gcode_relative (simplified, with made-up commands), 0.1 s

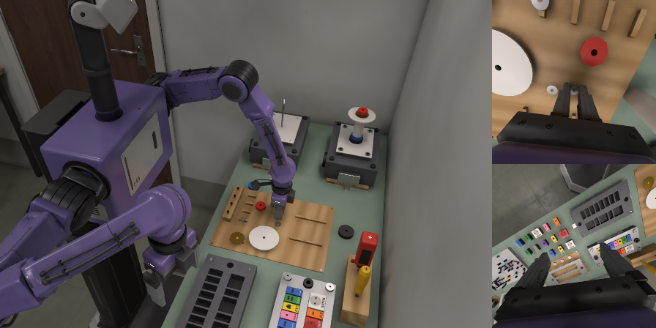R 369 -330 373, 0 0 -100, 29 96 0, 94. L 477 220 12, 0 0 -100, -1 100 0, 18. Base. Camera 628 -732 1092, -21 72 -66, 96 29 1

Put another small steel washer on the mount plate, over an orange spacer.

T2 G91 G1 X-0.3 Y0.9 Z13.0 A0.0 B0.0 C0.0 S0.0
